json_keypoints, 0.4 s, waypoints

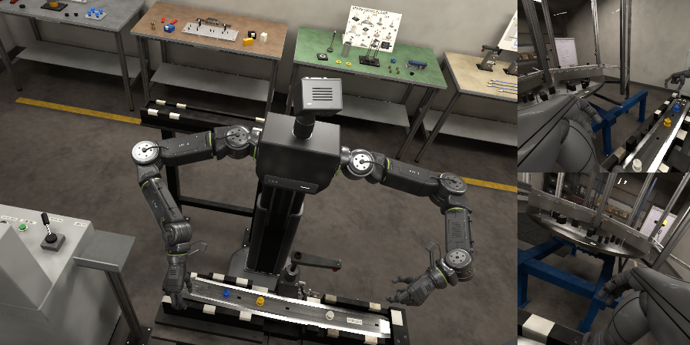R 546 -261 211, 19 34 -92, 98 -12 15, 45, tips 12 10 105, 20 68 105, 5 68 105, -8 34 53, -18 34 48. L 458 329 343, -14 -64 -76, -90 40 -17, 41, tips 13 -3 98, 13 -76 99, 5 -37 62, -8 -33 55, -18 -33 50. Base. Camera 978 -84 1287, -68 -3 -73, -16 98 11
{"right": {"points": [523.7, -301.8, 321.2, 514.2, -257.1, 205.6, 577.8, -264.8, 215.6], "thumb": [12.1, 10.4, 104.7], "index": [20.0, 67.9, 105.4], "middle": [5.0, 68.0, 105.3], "ring": [-8.5, 34.4, 53.1], "little": [-18.3, 33.6, 48.4]}, "left": {"points": [474.9, 405.5, 433.4, 430.6, 341.2, 337.3, 485.0, 316.7, 347.7], "thumb": [12.5, -3.1, 97.8], "index": [12.5, -76.0, 98.8], "middle": [5.3, -36.6, 62.4], "ring": [-8.2, -33.4, 55.2], "little": [-17.8, -33.0, 50.1]}, "base": [0.0, 0.0, 0.000]}

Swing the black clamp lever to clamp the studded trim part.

{"right": {"points": [555.7, -422.1, 306.2, 581.2, -357.6, 203.0, 636.5, -389.5, 217.5], "thumb": [12.2, 10.2, 104.7], "index": [20.0, 67.8, 106.0], "middle": [4.9, 67.8, 105.2], "ring": [-8.5, 33.4, 55.6], "little": [-17.8, 32.5, 49.6]}, "left": {"points": [475.0, 405.6, 433.3, 430.8, 341.4, 337.3, 485.0, 317.0, 347.6], "thumb": [12.1, -3.0, 97.9], "index": [13.2, -75.8, 99.0], "middle": [5.3, -36.6, 62.5], "ring": [-8.2, -33.5, 54.5], "little": [-17.4, -33.1, 49.6]}}
